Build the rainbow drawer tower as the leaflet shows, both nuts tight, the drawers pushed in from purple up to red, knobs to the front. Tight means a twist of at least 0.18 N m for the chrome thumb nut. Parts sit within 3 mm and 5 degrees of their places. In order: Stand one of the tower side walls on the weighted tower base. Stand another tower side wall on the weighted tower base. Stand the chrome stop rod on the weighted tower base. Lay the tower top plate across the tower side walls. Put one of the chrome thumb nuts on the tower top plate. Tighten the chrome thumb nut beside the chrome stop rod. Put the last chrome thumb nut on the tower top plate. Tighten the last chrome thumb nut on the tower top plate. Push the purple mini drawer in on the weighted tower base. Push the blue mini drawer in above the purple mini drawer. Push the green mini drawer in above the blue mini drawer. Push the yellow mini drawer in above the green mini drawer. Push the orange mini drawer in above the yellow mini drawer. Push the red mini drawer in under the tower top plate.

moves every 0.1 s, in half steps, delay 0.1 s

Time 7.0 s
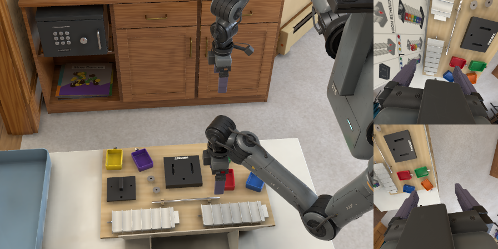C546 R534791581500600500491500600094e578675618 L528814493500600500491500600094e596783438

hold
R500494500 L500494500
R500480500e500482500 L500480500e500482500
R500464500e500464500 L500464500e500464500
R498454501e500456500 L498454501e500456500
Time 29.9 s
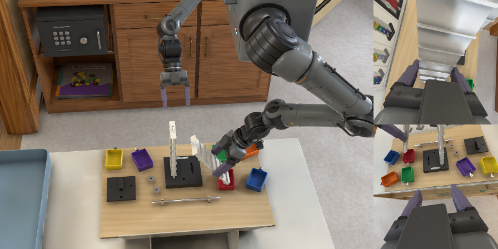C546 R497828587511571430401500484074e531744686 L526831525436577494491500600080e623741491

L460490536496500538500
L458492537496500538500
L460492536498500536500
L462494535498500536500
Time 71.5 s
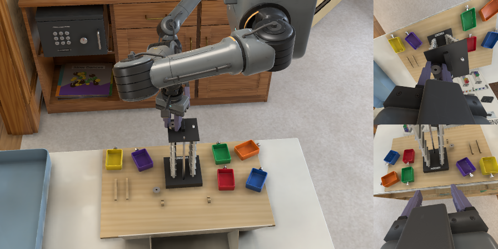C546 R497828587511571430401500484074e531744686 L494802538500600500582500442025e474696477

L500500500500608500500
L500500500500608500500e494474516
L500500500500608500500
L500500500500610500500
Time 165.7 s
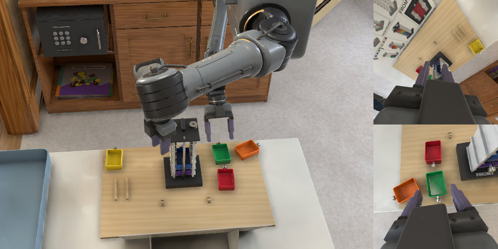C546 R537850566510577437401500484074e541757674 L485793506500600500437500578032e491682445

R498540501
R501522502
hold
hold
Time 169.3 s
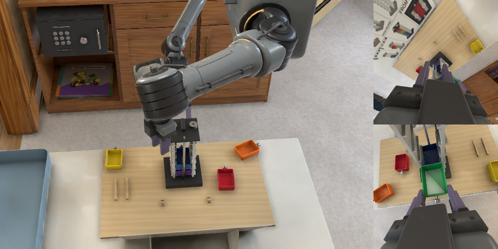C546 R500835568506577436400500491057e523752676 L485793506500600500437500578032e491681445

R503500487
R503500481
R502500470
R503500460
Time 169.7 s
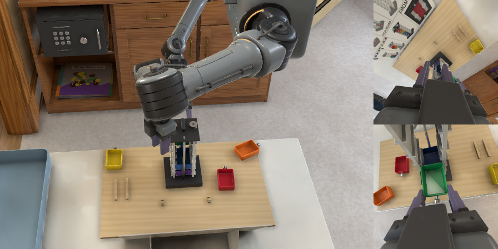C546 R500835564506577436400500491057e523755673 L485793506500600500437500578032e491681445

R505500451
R504500449
R504500453
R501500473
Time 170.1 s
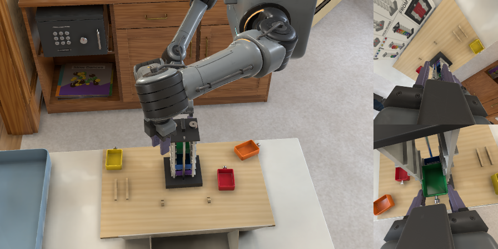C546 R501835555506577436400501491057e522758667 L485793506500600500437500578032e491681445

R500500492
hold
hold
R502500499500500500511
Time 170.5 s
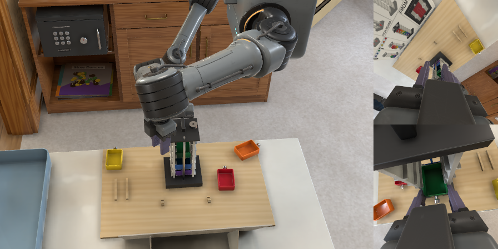C546 R501835551506577436400500491057e521760664 L485793506500600500437500578032e491681445

hold
hold
hold
hold
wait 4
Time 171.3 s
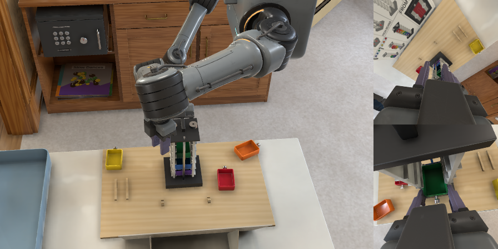C546 R501835551506577436400500491057e521760664 L485793506500600500437500578032e491681445

hold
R499502504
R495510528e500488521
R496518551e503480532
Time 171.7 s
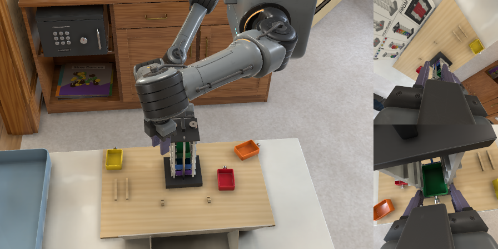C546 R501835551506577436400500491068e521760664 L485793506500600500437500578032e491681445

R497514540e504484524
Re502494508
hold
R499500498501500502466
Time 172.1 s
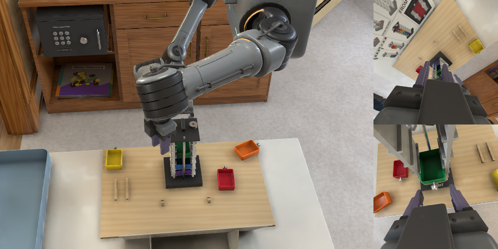C546 R501838559506577436400500491068e522757669 L485793506500600500437500578032e491681445

hold
R500500500500500500500
hold
hold
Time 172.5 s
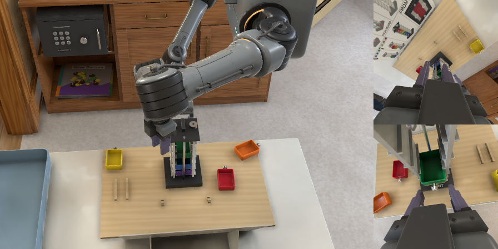C546 R501838558506577436400500491056e522757669 L485793506500600500437500578032e491681445

hold
R501500498
R502500477
R505500457
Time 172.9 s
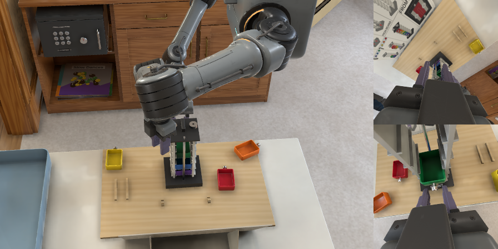C546 R501838558506577436400500491034e522758667 L485793506500600500437500578032e491681445

R503498460
R502498477
hold
R501500498
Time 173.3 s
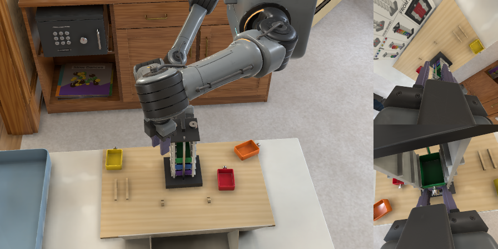C546 R501837551506577436400500491034e521760663 L485793506500600500437500578032e491681445

hold
hold
R498500507
R488502539
R472502570
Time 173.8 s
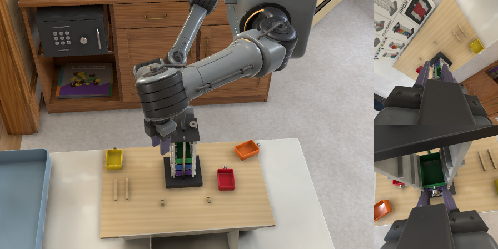C546 R501837552506577436400500491034e521759666 L485793506500600500437500578032e491681445

R440504554500502500500
R413504516
R400506492500502500500
R398506493500502500500
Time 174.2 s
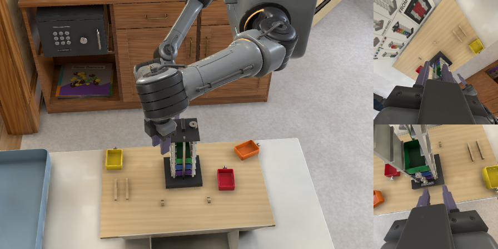C546 R489838561505577436400500492034e517756667 L485793506500600500437500578032e491681445

R401506494500502500500
R400506492500504500540
R400506492
R401506494
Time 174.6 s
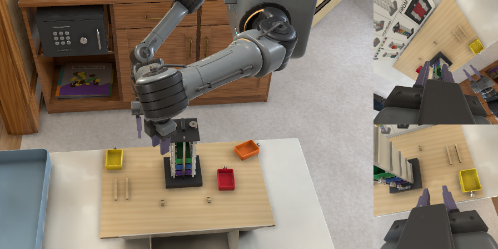C546 R464840559504576435400500494034e503756655 L485793506500600500437500578032e491681445

R399506495500502500500
R405510493502504499500
R432522494
R462534496
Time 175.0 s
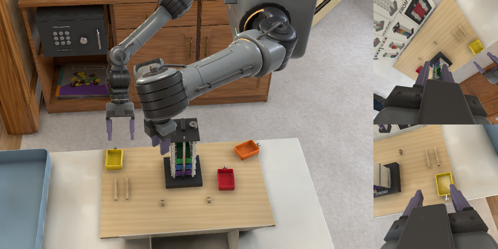C546 R442842558503576436400500496074e491753641 L485793506500600500437500578032e491681445

R486528502
R496514501
hold
R500502500
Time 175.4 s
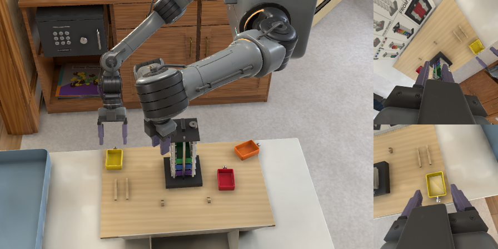C546 R439847558503577436400500496074e489753637 L485793506500600500437500578032e491681445

hold
hold
hold
R502534499
R504564499
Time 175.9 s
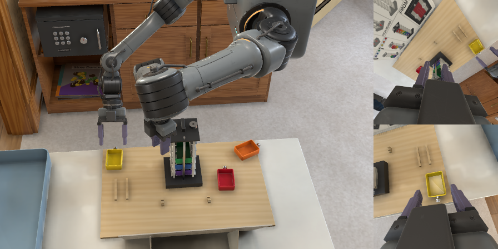C546 R439850558503577436400500496074e489753634 L485793506500600500437500578032e491681445

R503560497
R500542500
R499522502
hold
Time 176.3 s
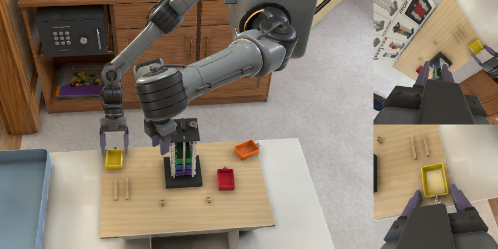C546 R440860558503577436400500496074e487753621 L485793506500600500437500578032e491681445

hold
R498500501500500500460
R500500500500500500460
R500500500500500500460
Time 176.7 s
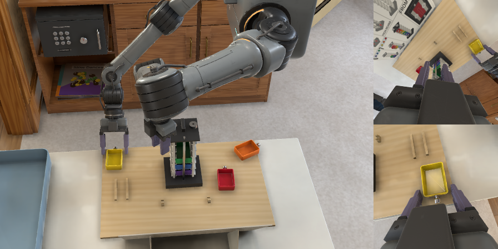C546 R439860558503577436400500496074e487753621 L485793506500600500437500578032e491681445

hold
hold
R499500498500500500460
R500500500500500500490
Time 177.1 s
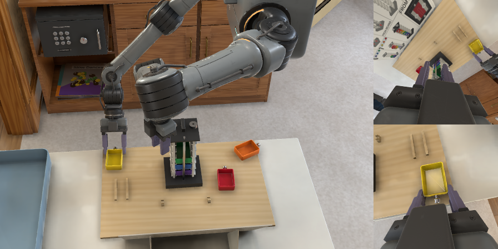C546 R439860558503577436400500496057e487753621 L485793506500600500437500578032e491681445

R500500500500500500490
R500500500500500500490
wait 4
R509470502496500499500
R514438506492500500500
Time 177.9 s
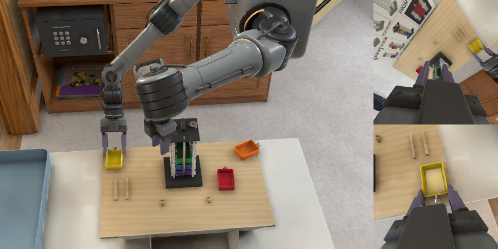C546 R440859557503576435400501496057e488754626 L485793506500600500437500578032e491681445

R523428523485500500500
R541432528473498499500
R559438531466498499500
R572446534468498498500
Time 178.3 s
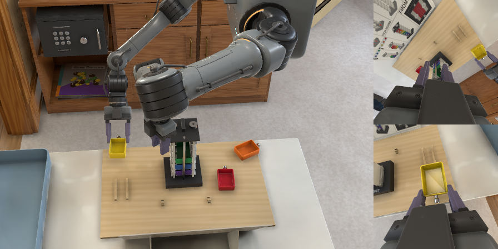C546 R447844562503567425400500496057e499757650 L485793506500600500437500578032e491681445

R580452528481498497500
R593462520499496498500
R600470516513496501500
R604474515517498501500
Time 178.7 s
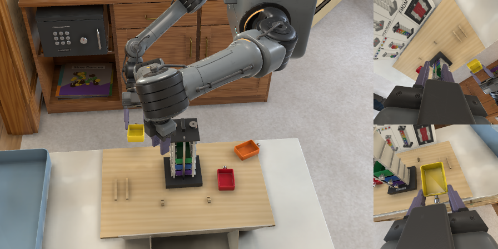C546 R466835568505561421400500494057e515756667 L485793506500600500437500578032e491681445

R604474515519498501500
R603474513519498501500
R597476506517496501500
R586480495515496500500
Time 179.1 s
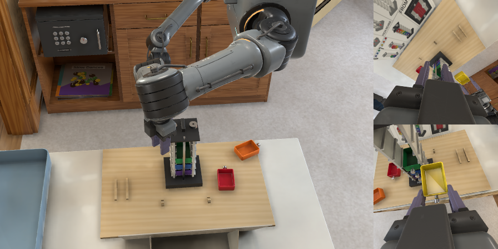C546 R486829571505571430400500493057e524753675 L485793506500600500437500578032e491681445

R559486490511498501500
R528494490
R509500493
R498500494
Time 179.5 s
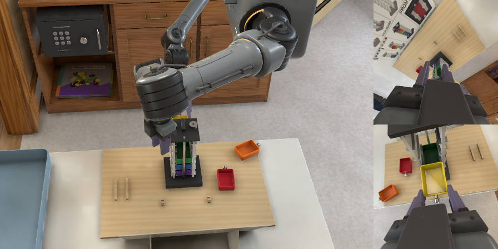C546 R500826569506576436400500491057e529752678 L485793506500600500437500578032e491681445

hold
hold
hold
hold
R500500494
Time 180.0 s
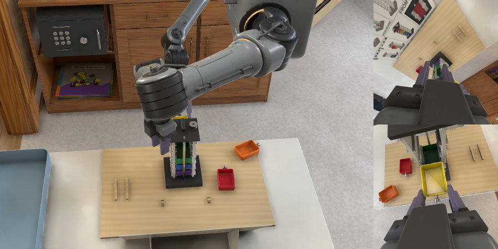C546 R500826569506576436400500491057e528752678 L485793506500600500437500578032e491681445

R501502487501500498500
R502502479
R502500470
R503500460
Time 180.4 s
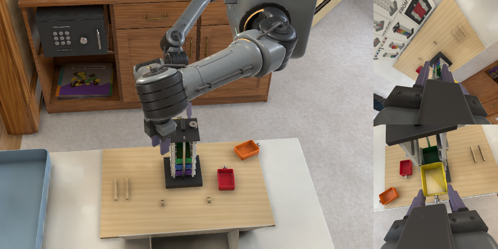C546 R500827564507577436400501491057e527755674 L485793506500600500437500578032e491681445

R506500453
R504500449
R504500453
R502500470
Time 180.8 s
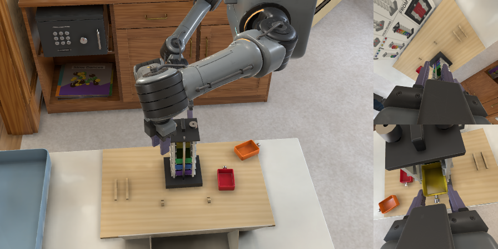C546 R501827555507577436400501491057e526759668 L485793506500600500437500578032e491681445

hold
hold
hold
R500500500500500500511
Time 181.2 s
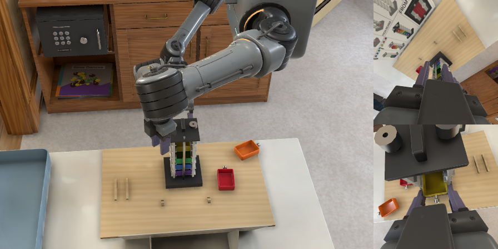C546 R501827552506577436400501491057e526761665 L485793506500600500437500578032e491681445

hold
hold
hold
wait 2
R501502504
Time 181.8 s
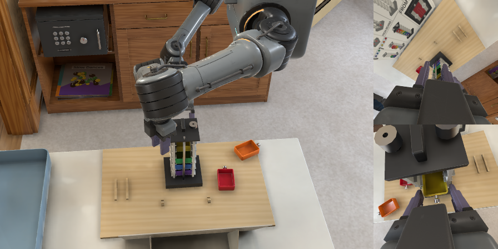C546 R501827552506577436400501491068e526761665 L485793506500600500437500578032e491681445

R499510525
R496516545
R496512537
hold
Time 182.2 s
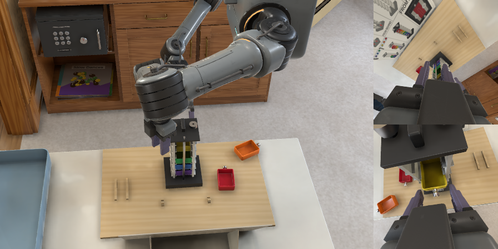C546 R500829557506577436400501491068e527759669 L485793506500600500437500578032e491681445

R499500498
R500500500501500502466
hold
hold
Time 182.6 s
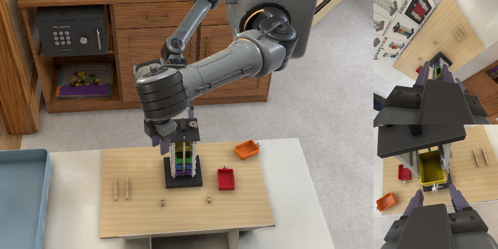C546 R500829559506577436400500491068e527758670 L485793506500600500437500578032e491681445

R499500498
hold
hold
R501500496
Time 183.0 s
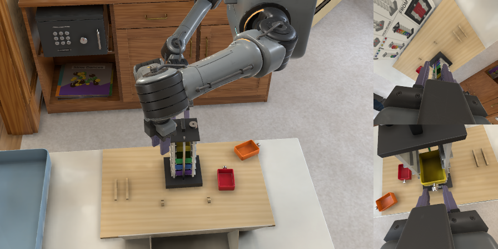C546 R500829559506577436400500491034e527758670 L485793506500600500437500578032e491681445

R502500477
R503500460
R504500462
R504500476
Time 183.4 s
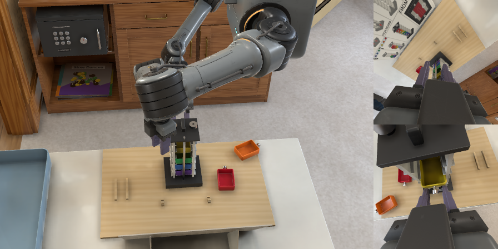C546 R501829553506577436400500491034e527761665 L485793506500600500437500578032e491681445

R502500491
hold
hold
R503502541500502500500
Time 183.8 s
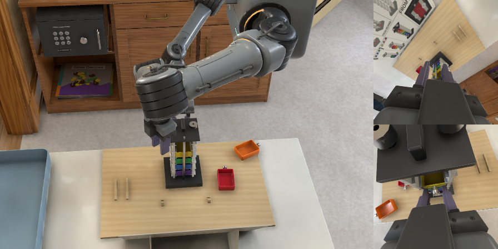C546 R501829551506577436400500491034e526762664 L485793506500600500437500578032e491681445

R510504574500506500500
R534508561500518500500
R556510524500530500500
R569512504500536500500
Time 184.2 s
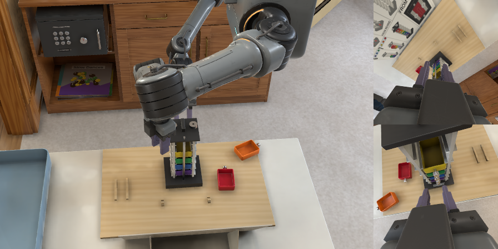C546 R506831562500577436400500501034e537756675 L485793506500600500437500578032e491681445

R571512503500536500500
R571514503498536501500
R573514502498538501500
R576514504500536500500
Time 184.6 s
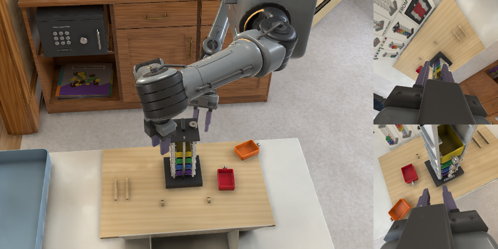C546 R522833563483577438404501528034e557754676 L485793506500600500437500578032e491681445

R574514504501536502500
R572514505501538502500
R574512504500538500540
R576512504500536500500
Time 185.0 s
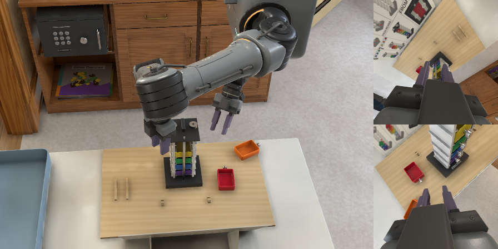C546 R538836564466577445415501553034e577752670 L485793506500600500437500578032e491681445

R576514506502536501500
R574514506501536502500
R574512504500536500500
R574512506500536500500
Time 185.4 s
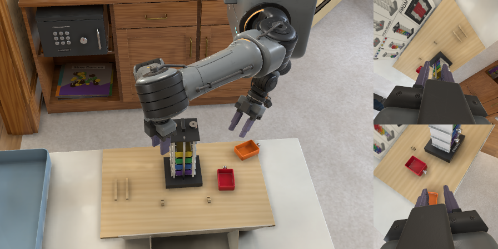C546 R555839566452576457433500574053e593748659 L485793506500600500437500578032e491681445

R572514505500534500500
R553526504500526500500
R530536502500516500500
R511528503
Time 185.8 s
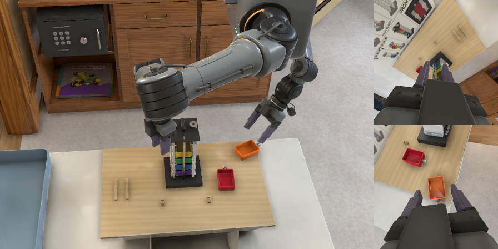C546 R568844567444576468451501587074e602746647 L485793506500600500437500578032e491681445

R502514501
R500506500502500499500
hold
hold
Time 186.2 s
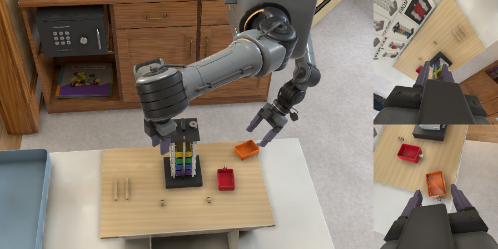C546 R569847567443577470453500588074e602747646 L485793506500600500437500578032e491681445

hold
hold
hold
R498534501500498500500
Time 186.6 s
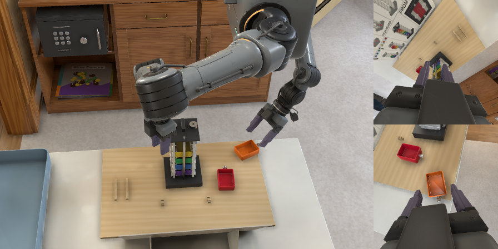C546 R569847567444577470453500588074e602747646 L485793506500600500437500578032e491681445

R496564501
R496560501
R500542500
R501522502500500500500
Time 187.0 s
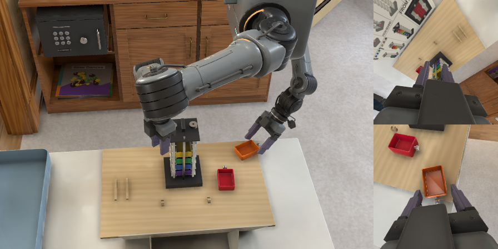C546 R569859567444577469452500588074e599752640 L485793506500600500437500578032e491681445

R500506500
hold
R502498499500500500460
R500500500500500500460
R500500500500500500460
hold
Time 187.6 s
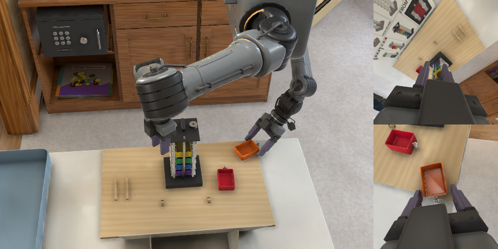C546 R569860567443576469452500588074e599752639 L485793506500600500437500578032e491681445

hold
R500500500500500500460
R500500500500500500490
R500500500500500500490
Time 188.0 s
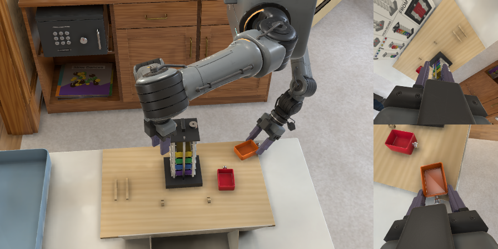C546 R569860567443576469452500588057e599752639 L485793506500600500437500578032e491681445

R500500500500500500490
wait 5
R491460505500494500500
R480422512500488500500
R462422529500478500500
R445436532500468500500e447486614
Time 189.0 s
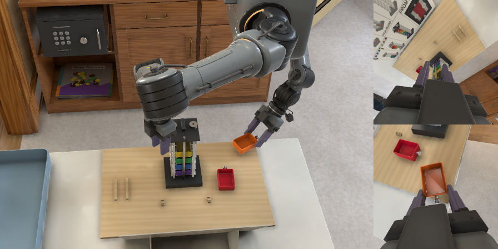C546 R564847570447577464444500583057e598748654 L485793506500600500437500578032e491681445

R432444533501462502500
R434448531498462501500
R431454521498464501500
R425460513498462501500
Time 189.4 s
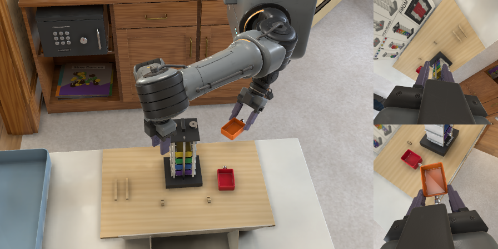C546 R552837576458577452425500566057e586745672 L485793506500600500437500578032e491682445

R419466500500462500500
R415470494500464500500
R414472489498464501500
R416472488498462501500
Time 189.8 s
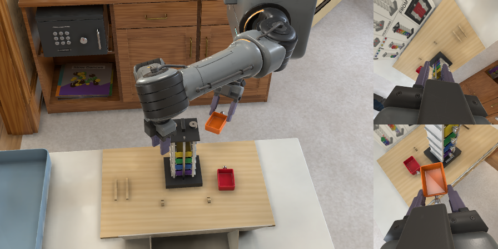C546 R533829576473577442409500542057e567743684 L485793506500600500437500578032e491682445

R414472489500462500500
R414474491499462498500
R414474491499462498500
R416474490499464498500
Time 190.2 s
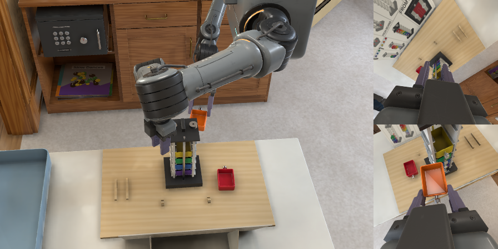C546 R512823574493577436401499510057e541745687 L485793506500600500437500578032e491682445

R426476481499468498500
R441480475499474498500
R467490478499486498500
R490498488500496500500
